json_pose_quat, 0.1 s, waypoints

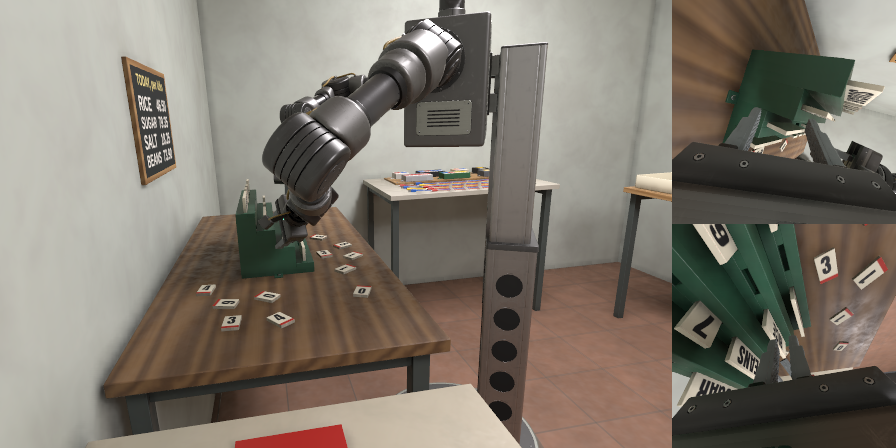R 487 59 166, -12 42 -90, -90 -42 -8, 15. L 455 216 131, 69 -49 -54, 37 -41 84, 62. Base. Camera -50 1133 419, 34 -91 -25, -94 -34 -4
{"right": {"position": [0.487, 0.059, 0.166], "rotation": [0.151, -0.826, 0.518, 0.164], "gripper": 0.015}, "left": {"position": [0.455, 0.216, 0.131], "rotation": [0.412, 0.802, 0.357, 0.244], "gripper": 0.062}, "base": [0.000, 0.000, 0.000]}

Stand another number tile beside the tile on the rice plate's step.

{"right": {"position": [0.449, 0.016, 0.147], "rotation": [0.251, -0.740, 0.592, 0.197], "gripper": 0.047}, "left": {"rotation": [0.414, 0.800, 0.361, 0.240]}}
